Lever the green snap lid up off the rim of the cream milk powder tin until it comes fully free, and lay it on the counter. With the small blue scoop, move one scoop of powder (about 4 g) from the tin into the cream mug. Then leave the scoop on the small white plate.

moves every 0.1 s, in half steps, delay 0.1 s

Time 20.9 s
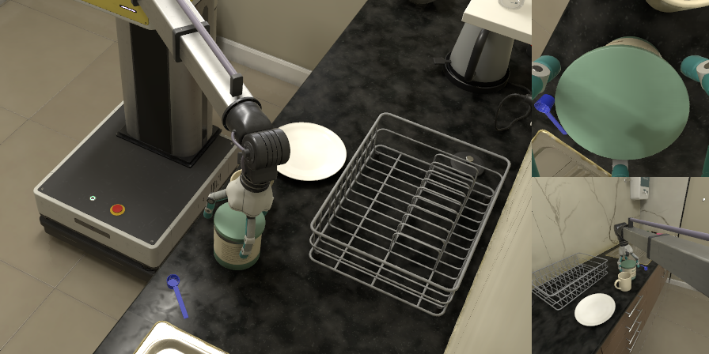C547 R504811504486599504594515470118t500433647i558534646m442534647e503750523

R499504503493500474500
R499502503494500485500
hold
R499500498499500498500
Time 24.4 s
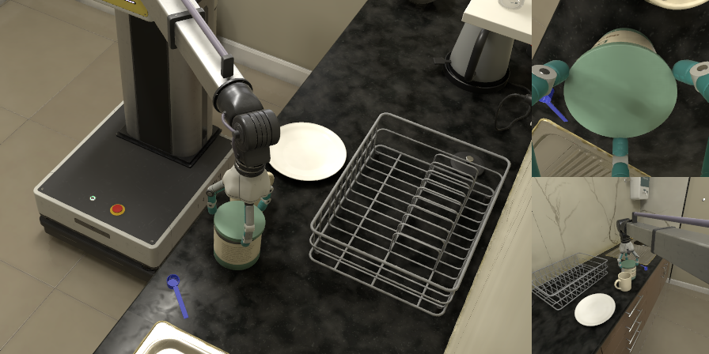C547 R505805504492600497595506469103t500441647i552530646m448530646e498743528

Rt500500501i492495501m508496501
Rt500505500i487493500m512494500
Rt500507500m513494500
hold
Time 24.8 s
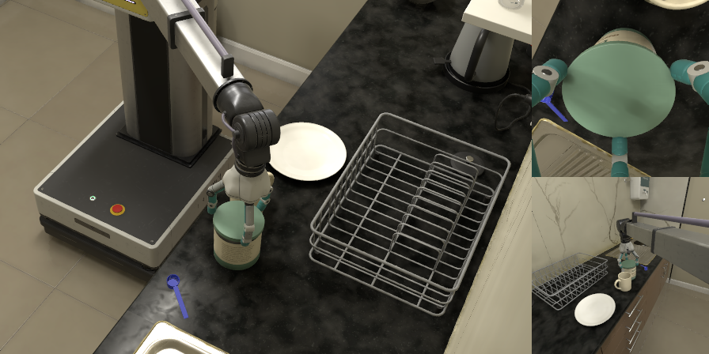C547 R505805504492600497595506469102t500440647i551528647m449529647e498743528

Rm512494500
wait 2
R500496500
R500484500e497484499
R498472501e497472499
R498466501e497468499
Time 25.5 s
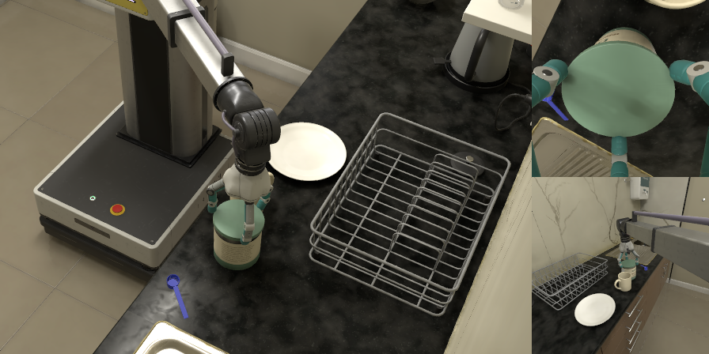C547 R505802504492600497595506469101t500439647i550528647m449528647e498741528

R500478500e498478501
hold
hold
hold
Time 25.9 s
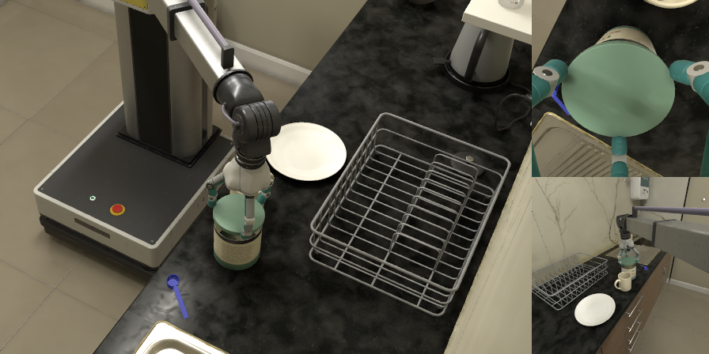C547 R505799504492600497595506469101t500439647i550528647m449528647e498738528

hold
R503500480502490499500
R508500459503478496500
R513500432504464495500
R517500418504454495500
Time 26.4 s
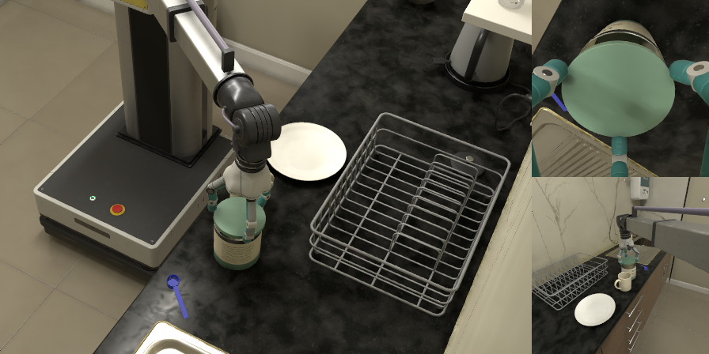C547 R505799501493600497597506475101t500439647i550528647m449528647e498738524

R519500408504450495500
R517500409503450496500
R516498416503452496500
R516498425503458496500
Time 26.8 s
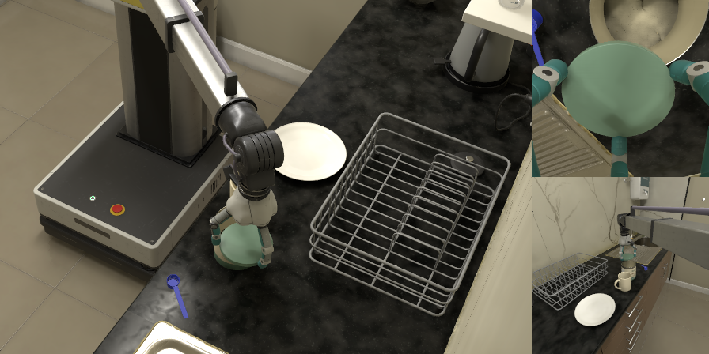C547 R509799481497600499599503512101t500439647i550528647m449528647e501738503

R512500441503466496500
R507500458501476497500i487496500m513495500
R504500478499488498500
hold
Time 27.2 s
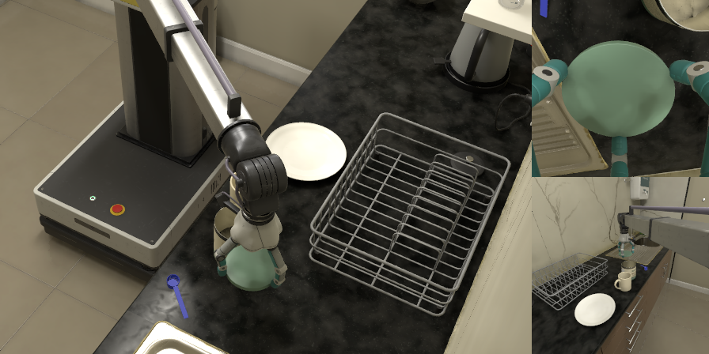C547 R512800471500600500595500532101t500439647i550528647m449528647e502738494

hold
R498500501500500500500
hold
R500504500
R500514500e500514500
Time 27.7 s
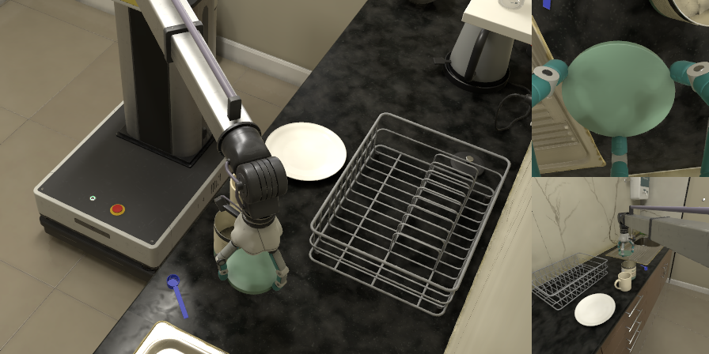C547 R512800470500600500594500534101t500440647i550528647m449528647e502738493

R500530500e500530500
R500544500e500542500
R500558500e500548500
R500562500e500550500
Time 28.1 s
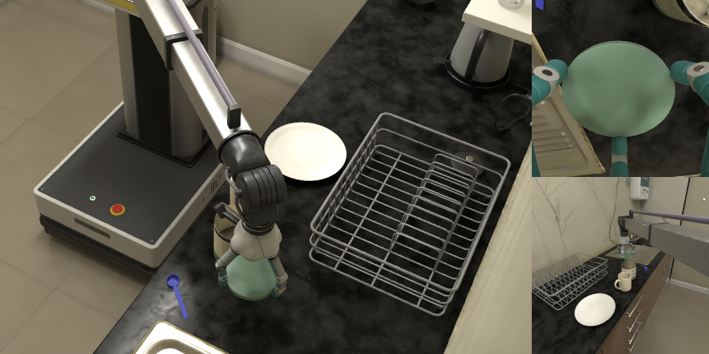C547 R512807470500600500594500534101t500440647i550528647m449528647e502745493

R500562500e500548500
R498562501i488494500m513496500e500548500
R498562501e500548500
R500560500e500548500
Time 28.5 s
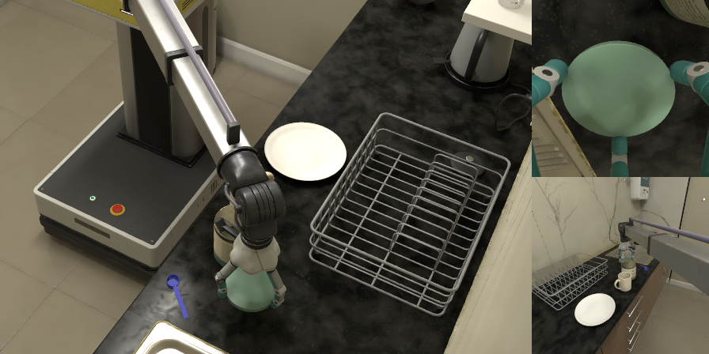C547 R512816470500600500594500534101t500440647i550528647m449528647e502753493

R500560500e500548500
R500558500e500548500
R500550500e500548500
R500536500e500538500
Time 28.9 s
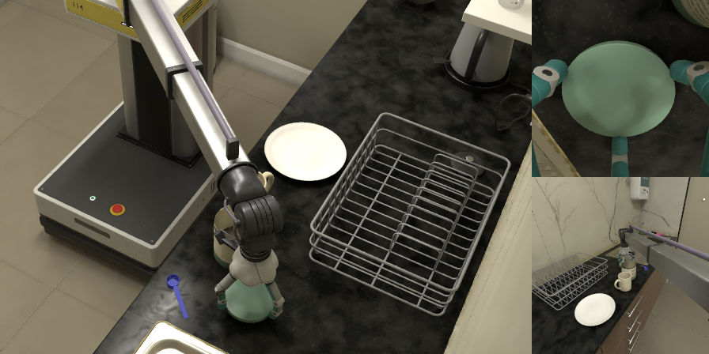C547 R512827470500600500594500534101t500440647i550528647m449529647e502766493

hold
hold
hold
R500500500
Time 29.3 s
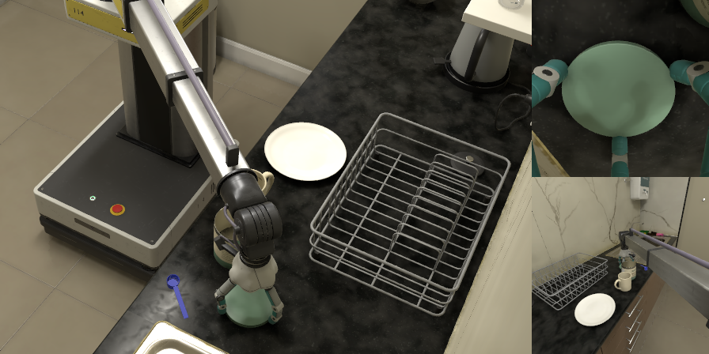C547 R512829470500600500594500534101t500440647i550528647m449529647e502768493

hold
Rt500505500i489496500m511495500
Rt500502500i495498500m505498500
Rt500499500i501500500m500501500
Rm500501500
Rt500499500m499501500
Rt500499500i500501500
Rt500498500i501501500m498501500
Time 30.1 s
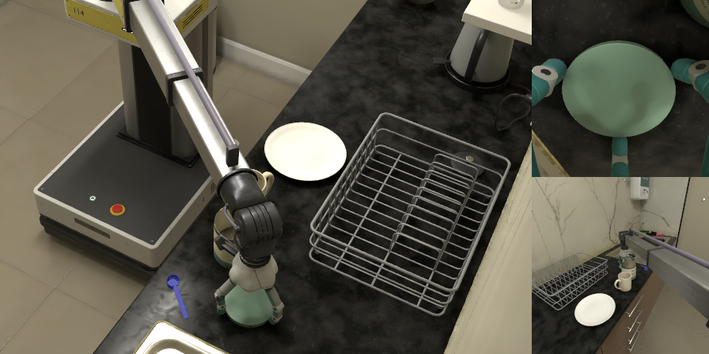C547 R512829470500600500594500534105t500438647i552528646m447530647e502768493

Rt500495500i506504500m495503500
Rt500495500i507505500m494504500
Ri505504500m496503500
hold
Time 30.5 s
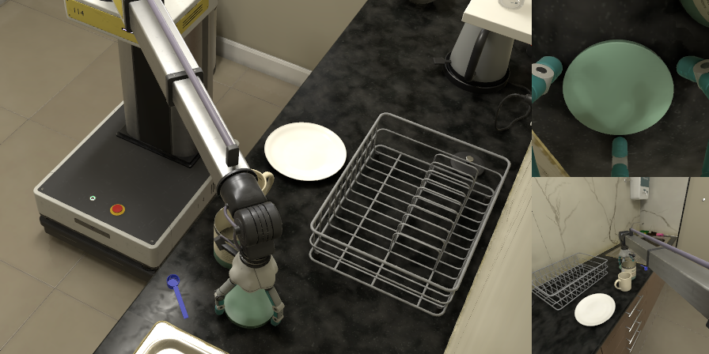C547 R512829470500600500594500534116t500433647i557532647m443532647e502768493

hold
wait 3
R500494500
R500480500e500480500
R500464500e500466500
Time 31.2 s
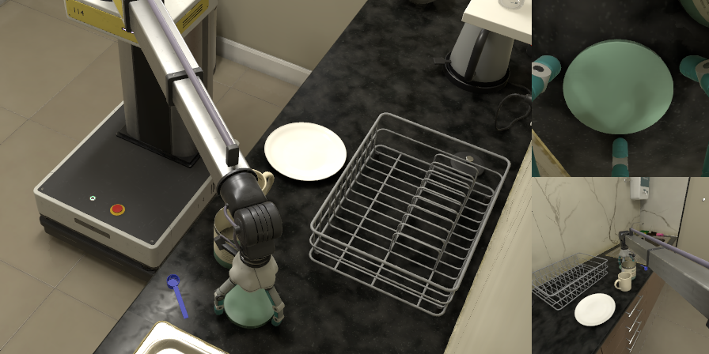C547 R512828470500600500594500534118t500433647i558533647m442533647e502766493

R498458501e500460500
R498468501e500468500
hold
R500498500
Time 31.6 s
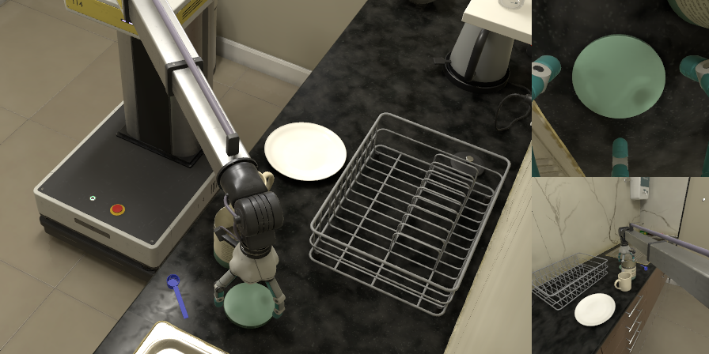C547 R512822470500600500594500534118t500433647i558533647m442533647e502760493

hold
hold
hold
R500494500
R500486500e500488500
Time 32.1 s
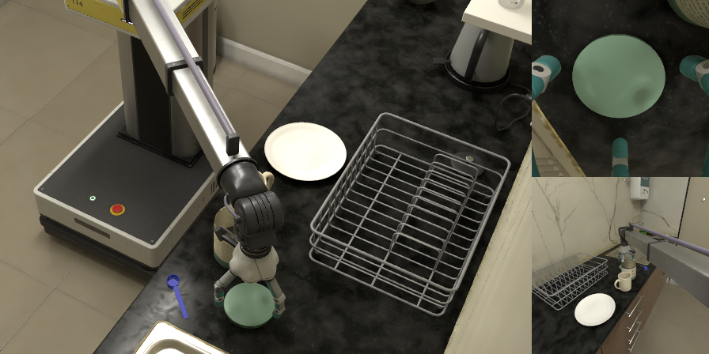C547 R512822470500600500594500534118t500433647i558533647m442533647e502760493

R500482500e500482500
R500488500
hold
hold
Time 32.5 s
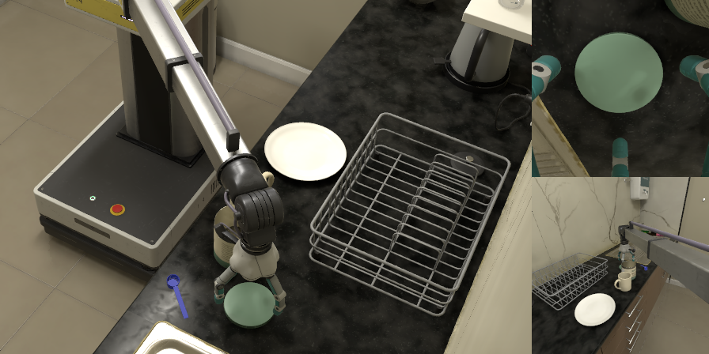C547 R512819470500600500594500534118t500433647i558533647m442533647e502758493

hold
hold
R486498503500514500500t500505500i497499500m502499500
R472498506500528500500t500508500i494497500m505497500
R454498511500546500500t500511500i491495500m508496500
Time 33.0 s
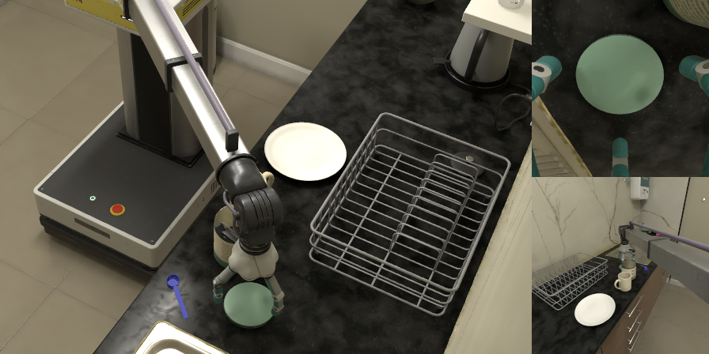C547 R509819471500600500597500525112t500437647i556532647m444532647e499758494

R446500513500558500500t500509500i490494500m510495500
R439500517500564500500i490494500m510494500
R436500516500566500500t500504500i490494500m510494500
R438500515500564500500t500504500i490494500m510494500
